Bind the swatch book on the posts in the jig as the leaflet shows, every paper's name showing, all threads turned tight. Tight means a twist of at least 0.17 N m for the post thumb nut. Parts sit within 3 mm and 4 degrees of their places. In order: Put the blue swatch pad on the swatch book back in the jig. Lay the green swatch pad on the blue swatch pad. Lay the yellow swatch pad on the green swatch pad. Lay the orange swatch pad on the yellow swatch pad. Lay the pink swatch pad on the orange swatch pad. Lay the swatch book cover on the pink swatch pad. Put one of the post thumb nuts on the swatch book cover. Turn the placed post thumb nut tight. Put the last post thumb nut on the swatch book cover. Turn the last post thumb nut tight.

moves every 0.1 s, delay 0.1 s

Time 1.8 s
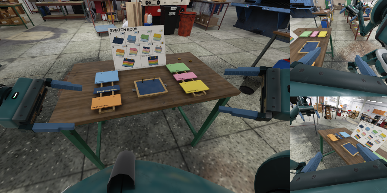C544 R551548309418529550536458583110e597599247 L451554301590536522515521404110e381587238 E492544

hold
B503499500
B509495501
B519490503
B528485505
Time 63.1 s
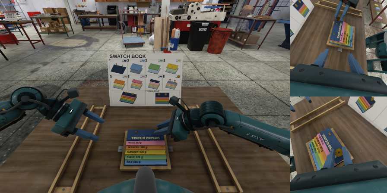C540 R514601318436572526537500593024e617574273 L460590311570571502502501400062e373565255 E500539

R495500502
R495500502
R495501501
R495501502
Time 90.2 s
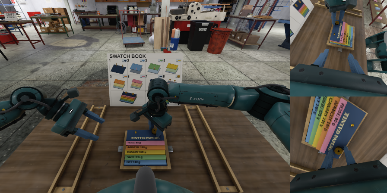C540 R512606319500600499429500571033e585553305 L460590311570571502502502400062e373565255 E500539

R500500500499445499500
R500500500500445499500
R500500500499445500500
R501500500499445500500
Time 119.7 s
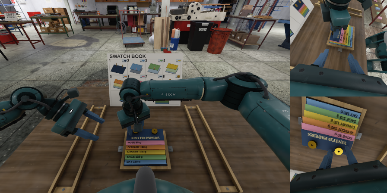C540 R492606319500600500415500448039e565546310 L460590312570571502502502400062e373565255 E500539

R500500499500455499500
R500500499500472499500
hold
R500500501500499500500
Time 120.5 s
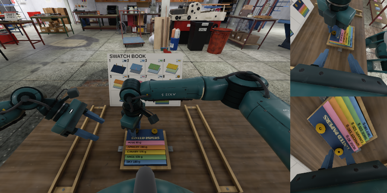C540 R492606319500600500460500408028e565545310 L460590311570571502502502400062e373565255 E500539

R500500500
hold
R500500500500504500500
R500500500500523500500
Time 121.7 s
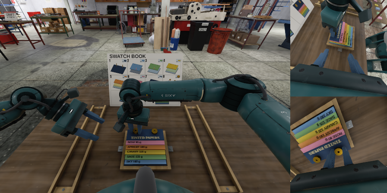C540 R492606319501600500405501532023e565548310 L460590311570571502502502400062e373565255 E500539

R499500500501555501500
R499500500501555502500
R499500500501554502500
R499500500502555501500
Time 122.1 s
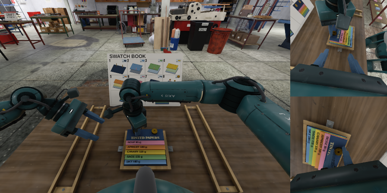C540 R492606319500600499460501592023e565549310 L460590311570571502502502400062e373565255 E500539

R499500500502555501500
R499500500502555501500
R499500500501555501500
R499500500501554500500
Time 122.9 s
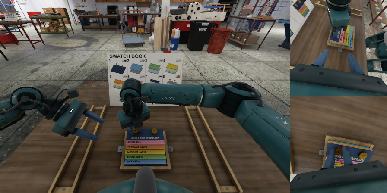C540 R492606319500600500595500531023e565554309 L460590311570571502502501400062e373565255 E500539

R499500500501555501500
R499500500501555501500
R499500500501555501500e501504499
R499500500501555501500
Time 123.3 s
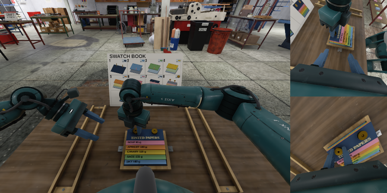C540 R492606319500600500587500450023e565556309 L460590312570571502502501400062e373565255 E500539

R499500500501551501500
R499500500501532501500
hold
hold
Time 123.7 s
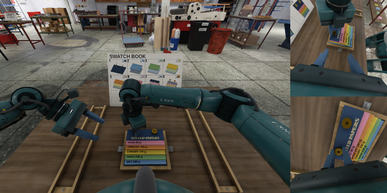C540 R492607319500600500544499410023e565558308 L460590311570571502502501400062e373565255 E500539

hold
R499500500500500501510
hold
R500500500
hold
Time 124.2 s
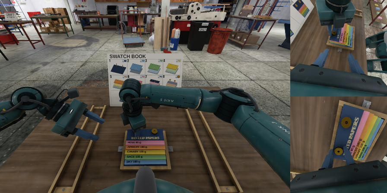C540 R491607319500600499544499410033e565558308 L460590311570571502502501400062e373565255 E500539

R501500500501487500500
R500500500500465499500
R500500500500451499500
R500500500499446499500
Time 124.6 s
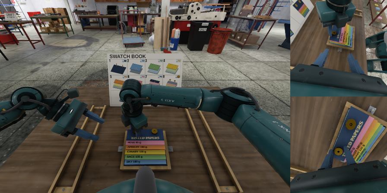C540 R491607319500600500564500423033e565557309 L460590311570571502502502400062e373565255 E500539

R501500501499445499500
R500500501499445500500
R500500500499445500500
R500500500500445500500
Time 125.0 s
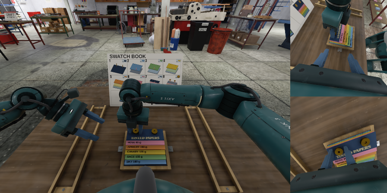C540 R491607319500600500600500496033e565554309 L460590311570571502502502400062e373565255 E500539

R500500500500445500500
R500500500500445499500
R500500500499446499500
R500500500499446499500
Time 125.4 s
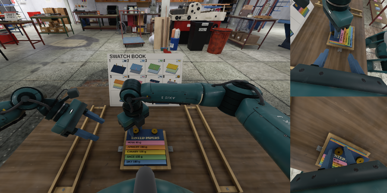C540 R492607319500600500570500571033e565552310 L460590312570571502502502400062e373565255 E500539

R500500500500445500500
R500500499499445500500
R501500500499446499500
R500500501500445499500
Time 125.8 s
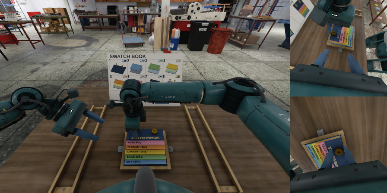C540 R491607319500600500495500600033e565550310 L460590311570571502502502400062e373565255 E500539

R500500500500445500500
R500500499499445499500
R500500500499445499500
R500500501499446499500
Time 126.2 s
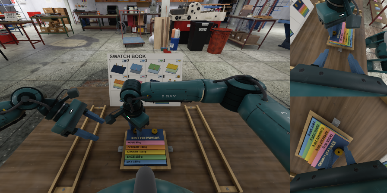C540 R492607319500600500422500563033e565548310 L460590311570571502502502400062e373565255 E500539

R500500501499446499500
R500500500499445500500
R500500499499445500500
R500500500500445499500
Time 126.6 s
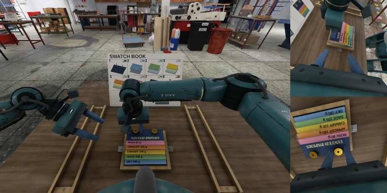C540 R491607319500600500401500485033e565547310 L460590311570571502502502400062e373565255 E500539

R500500500500445499500
R500500500499445499500
R500500500499458500500
R500500500500480500500
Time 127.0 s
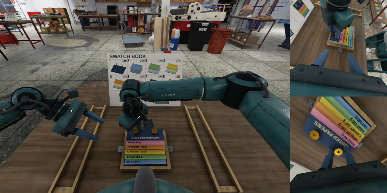C540 R491607319500600500445500417033e565545310 L460590311570571502502502400062e373565255 E500539

hold
hold
R500499500500500500479
hold
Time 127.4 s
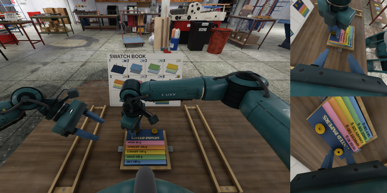C540 R491607319500600500460500408033e565545310 L460590311570571502502502400062e373565255 E500539

R500500500
hold
R500500500500513500500
R500500500500535500500
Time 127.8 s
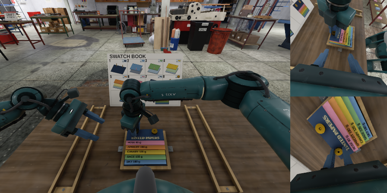C540 R491606319500600500460500408023e565545310 L460590311570571502502502400062e373565255 E500539

R500500500501549501500
R500500500501554501500
R500500500501555501500
R500500500501555501500
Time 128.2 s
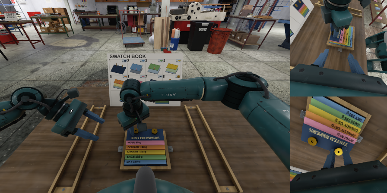C540 R491606319500600500413500451023e565546310 L460590311570571502502501400062e373565255 E500539

R500500500501555501500
R500500500501555501500
R500500500501555501500
R500500500500554501500
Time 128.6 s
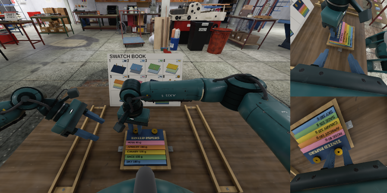C540 R492607319500600500405500532023e565547310 L460590311570571502502502400062e373565255 E500539

R500500500501555501500
R499500500501555501500
R499500500501555501500
R499500500501555501500
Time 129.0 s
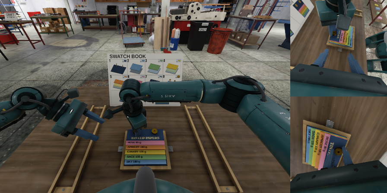C540 R492607319501600499460501592023e565549310 L460590311570571502502501400062e373565255 E500539

R499500500502554501500
R499500500502554501500
R499500500502555501500
R499500500502555501500
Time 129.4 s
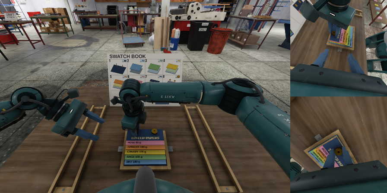C540 R492607319500600499541501591023e565551310 L460590311570571502502501400062e373565255 E500539

R499500500502555501500
R499500500501555501500
R499500500501555500500
R499500500501555500500
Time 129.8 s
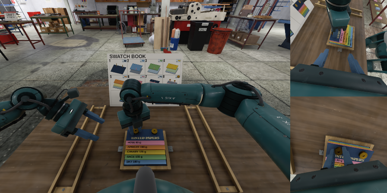C540 R492607319500600500595500531023e565553309 L460590311570571502502502400062e373565255 E500539

R499500500501554501500
R499500500501554501500
R499500500501554501500
R499500500501555501500
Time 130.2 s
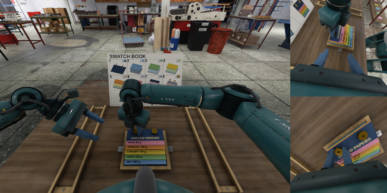C540 R492607319500600500587500451023e565556309 L460590311570571502502502400062e373565255 E500539

R499500500501543501500
R499500500501521501500
hold
hold
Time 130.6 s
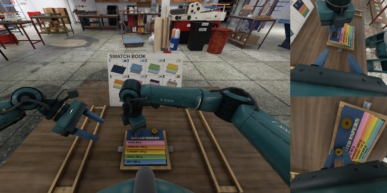C540 R492607319501600500544500410023e565558309 L460590311570571502502502400062e373565255 E500539

R499500500500499501510
hold
R500500500
hold
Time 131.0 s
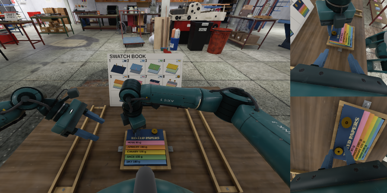C540 R491607319500600500544500410033e565558309 L460590311570571502502502400062e373565255 E500539

R500500500500496500500
R500500500500477500500
R500500500500457499500
R501500500500447499500
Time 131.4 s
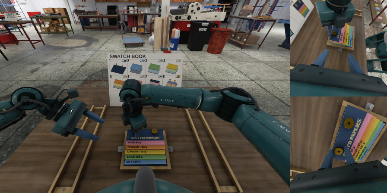C540 R491607319499600500557500418033e565557309 L460590311570571502502501400062e373565255 E500539

R500500500499445499500
R500500500499445499500
R500500500499446500500
R500500500500445500500
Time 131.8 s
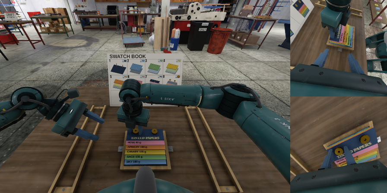C540 R491607319500600500599500485033e565554309 L460590312570571502502502400062e373565255 E500539

R500500500500445500500
R500500500499445499500
R501500501499446499500
R500500500500445500500
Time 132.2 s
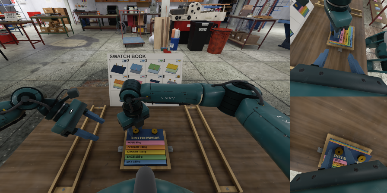C540 R491607319500600500577500563033e565552310 L460590312570571502502502400062e373565255 E500539

R500500500500445500500
R500500500499445499500
R500500500499445499500
R500500500499445500500
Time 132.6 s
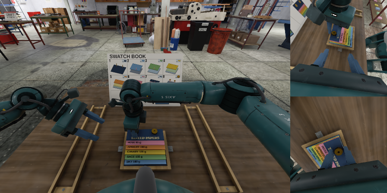C540 R491607319500600500505500600033e565550310 L460590312570571502502502400062e373565255 E500539

R500500500499445500500
R500500500500446499500
R500500500500446499500
R500500500499445499500
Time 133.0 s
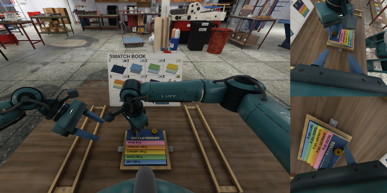C540 R491607319500600500430500571033e565548310 L460590312570571502502502400062e373565255 E500539

R500500500499445499500
R500500500499445500500
R500500500499445500500
R501500500500445499500
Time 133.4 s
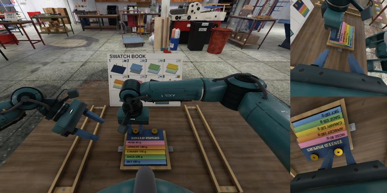C540 R491607319500600500400500496033e565547310 L460590311570571502502502400062e373565255 E500539

R500500500500445499500
R500500500499446499500
R500500501499450499500
R500500500500468500500
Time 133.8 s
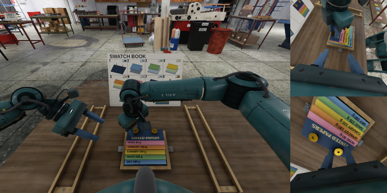C540 R492607319500600500436500423033e565546310 L460590312570571502502502400062e373565255 E500539

hold
hold
R500500501500500500479
hold
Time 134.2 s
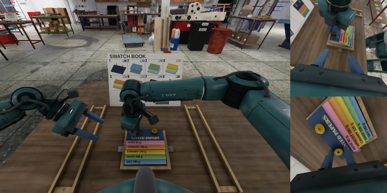C540 R491607319500600500460500408033e565545310 L460590312570571502502502400062e373565255 E500539

hold
hold
R500500500500504500500
R500500500500524500500
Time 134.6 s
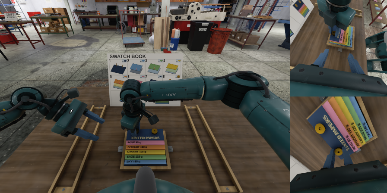C540 R491607319500600500461500408024e565545310 L460590312570571502502502400062e373565255 E500539

R500500500500544500500
R500500500501553501500
R500500500501555501500
R500500500501554501500
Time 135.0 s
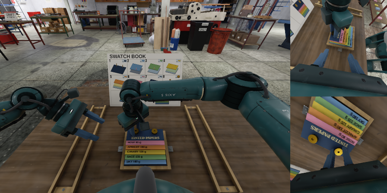C540 R491607319500600500418500443024e565546310 L460590312570571502502501400062e373565255 E500539

R500500500501555501500
R500500500501555501500
R500500500501555501500
R500500500501555501500
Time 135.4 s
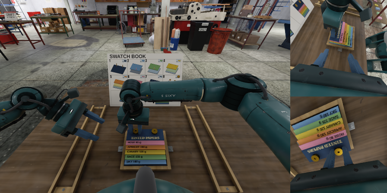C540 R492607319500600500402500522024e565547310 L460590311570571502502501400062e373565255 E500539

R499499500501555501500
R499499500501555501500
R499499500501555501500
R500500500502555501500
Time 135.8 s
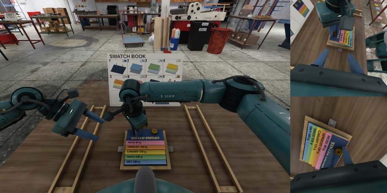C540 R492607319501600499451501587024e565549310 L460590311570571502502501400062e373565255 E500539

R499500500502554501500
R499500500502554501500
R499499500502555501500
R499499500502555501500
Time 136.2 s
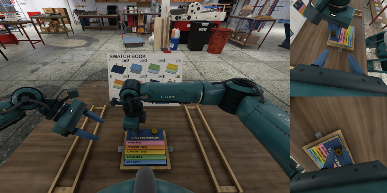C540 R492607319500600499531501595024e565551310 L460590311570571502502502400062e373565255 E500539

R499499500502555501500
R499499500501555500500
R499499500501555500500
R499499500501555500500
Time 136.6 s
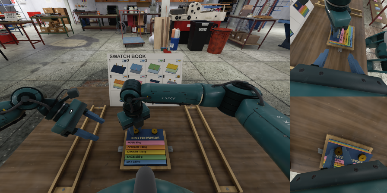C540 R492607319500600499591500541024e565553309 L460590311570571502502501400062e373565255 E500539

R499499500501555500500
R499499500501555500500
R499499500501555501500
R499499500501555501500
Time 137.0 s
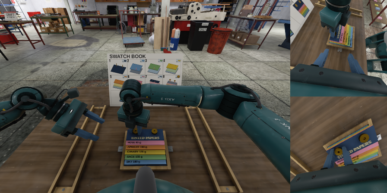C540 R492607319500600499591500459024e565555309 L460590311570571502502501400062e373565255 E500539

R499499500501551501500
R499499500501531501500
R499499500501511500500
hold
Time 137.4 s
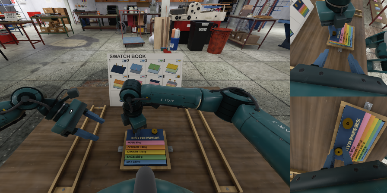C540 R492607319500600499545499411024e565558308 L460590311570571502502501400062e373565255 E500539

hold
R499499500501499501510
R499499500501499501509
hold
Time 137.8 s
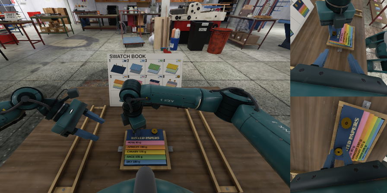C540 R491607319500600500544500410027e565558308 L460590311570571502502501400062e373565255 E500539

hold
R501501500500496499500
R501501500500477499500
R500500500499456499500
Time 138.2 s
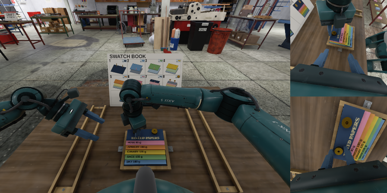C540 R491607319500600500546500411033e565558309 L460590311570571502502502400062e373565255 E500539

R500500500499447499500
R500500500499445500500
R500500500499445500500
R500500500500445500500
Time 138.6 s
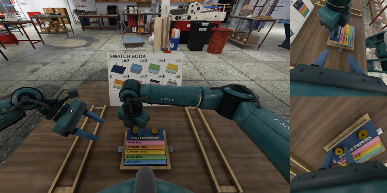C540 R491607319500600500594500465033e565555309 L460590311570571502502501400062e373565255 E500539

R500500500500446500500
R500500500500446499500
R500500500499445499500
R500500500499445499500
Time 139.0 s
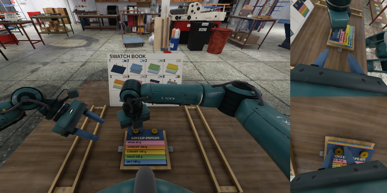C540 R491607319500600500589500546033e565552310 L460590312570571502502502400062e373565255 E500539

R500500500500445500500
R500500500499446500500
R501500500499446499500
R500500500500445499500
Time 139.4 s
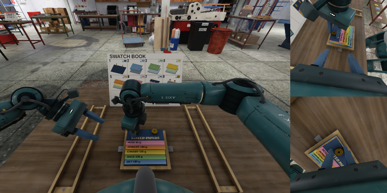C540 R491607319500600500526500597033e565550310 L460590311570571502502502400062e373565255 E500539

R500500500500445500500
R500500500499445499500
R500500500499445499500
R500500500499445499500
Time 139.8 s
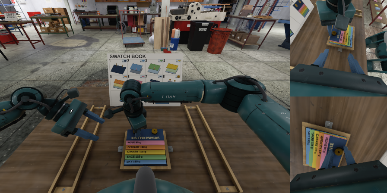C540 R492607319500600500446500584033e565548310 L460590312570571502502502400062e373565255 E500539

R500500500499445499500
R500499500499446500500
R500500500499446500500
R500500501500445499500
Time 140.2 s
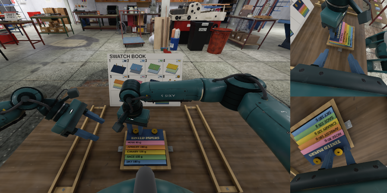C540 R491607319500600500401500516033e565547310 L460590311570571502502502400062e373565255 E500539

R500500500500445499500
R500500500499446499500
R500500500499445499500
R500500500499449500500
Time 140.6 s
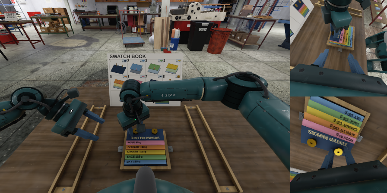C540 R491607319500600500422500438033e565546310 L460590311570571502502502400062e373565255 E500539

R500500500500468500500
R500500500500489500500
R500500500
R500500500500500500479
